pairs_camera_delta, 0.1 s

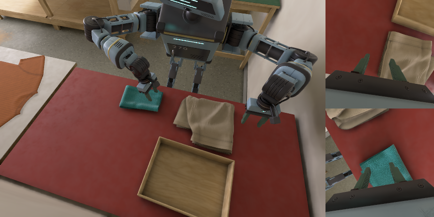R -56 -76 936, 24 56 79, -49 77 -40, 53. L 388 61 736, -2 64 77, -96 -22 15, 57. Base. Camera 833, 0 -53 -85

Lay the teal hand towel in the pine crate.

R: position x=+1 y=-10 z=-16 rotation rx=+1.7 ry=+1.3 rz=+5.4 | L: position x=+0 y=+0 z=+0 | base forward=+0 left=+0 turn_left=+0.0
